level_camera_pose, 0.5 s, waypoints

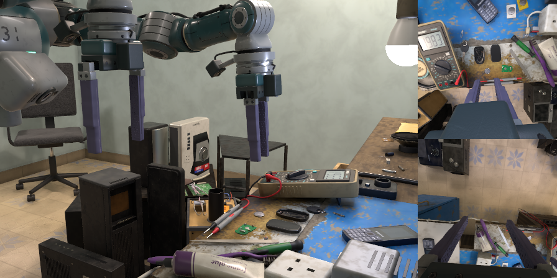R -133 120 550, 0 100 0, 48 0 87, 80. L 89 171 663, 8 100 -4, -48 0 -88, 28. Camera 290, 0 22 98, 100 0 0
R467530388500600500548500587080 L522543416508600496452500412028

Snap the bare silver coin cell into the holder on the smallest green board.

R467543388 L522556416
